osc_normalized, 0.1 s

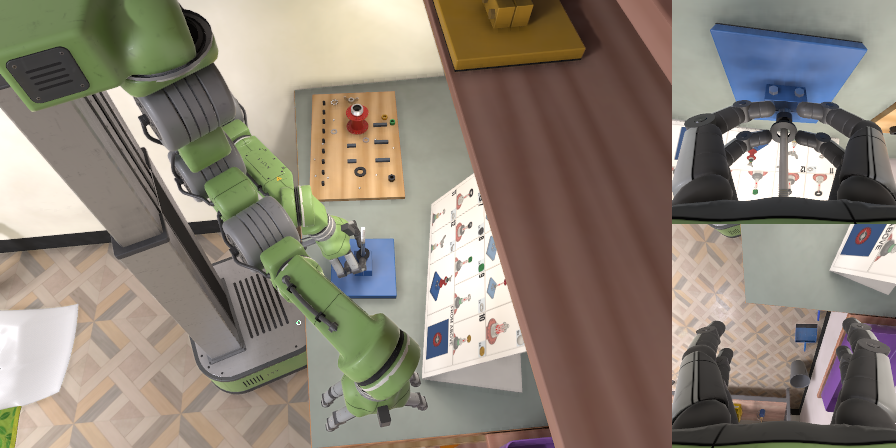R 192 -622 262, 0 0 -100, 98 -18 0, 126, tips 18 -74 147, 18 74 147, -18 74 147, -18 -74 147. L 309 -275 68, 42 -14 -90, 32 95 0, 20, tips 18 20 129, 18 -17 129, -18 -21 130, -18 21 130. Base. Camera 110 -768 1062, 16 51 -85, 92 -38 -5

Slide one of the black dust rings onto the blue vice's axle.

[0.000, 0.000, 0.000, 0.000, 0.000, 0.000, -1.00, 0.000, 0.000, 0.000, 0.000, 0.000, 0.000, 0.000, 0.000, 0.000, 0.000, 0.000, 0.000, 0.003, 0.000, -0.012, 0.000, 0.000, 0.000, 0.68, 0.000, 0.000, 0.000, 0.000, 0.000, 0.000, 0.000, 0.000, 0.000, 0.000, 0.000, 0.000, 0.000, 0.000, 0.000]
